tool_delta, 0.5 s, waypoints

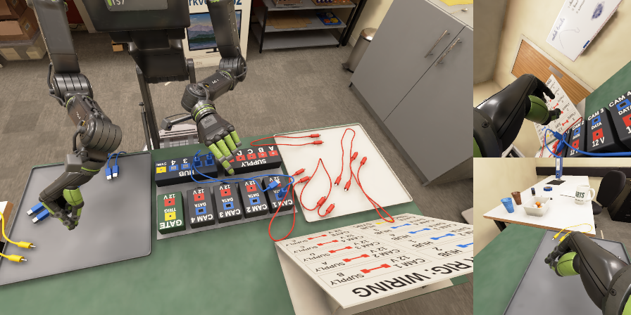R -358 530 164, 9 79 -60, -98 -3 -19, 0, tips 9 45 122, 21 45 124, 6 44 73, -10 40 65, -21 40 59. L 4 459 282, 51 60 -61, -10 75 65, 13, tips 15 -27 125, 15 -67 126, 6 -44 74, -10 -40 66, -22 -39 59. Base. Camera 625, 4 82 56, 100 -5 0

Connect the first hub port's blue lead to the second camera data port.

R500500500t502499500i500504501m500500499r500500500l500500500 L443509545438485499500t500500500i501500500m500500499r500499500l500500499
